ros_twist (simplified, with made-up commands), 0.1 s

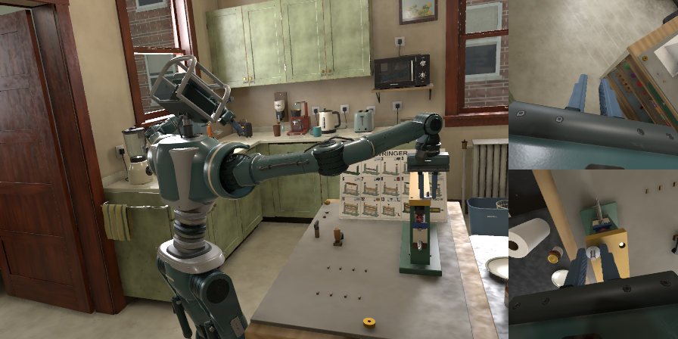R 438 -643 257, 0 0 -100, -50 86 0, 21. L 531 392 386, 63 -16 -76, -25 -97 0, 20. Base. Camera -654 -1243 655, 59 77 -23, 78 -62 -10

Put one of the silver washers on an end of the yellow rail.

right_twist: {linear: {x: 0.000, y: 0.000, z: 0.000}, angular: {x: 0.00, y: 0.00, z: 0.00}}
right_gripper: {position: 0.038}
left_twist: {linear: {x: 0.000, y: 0.000, z: 0.000}, angular: {x: 0.00, y: 0.00, z: 0.00}}
left_gripper: {position: 0.020}
cmd_vel: {linear: {x: 0.000, y: 0.000}, angular: {z: 0.00}}
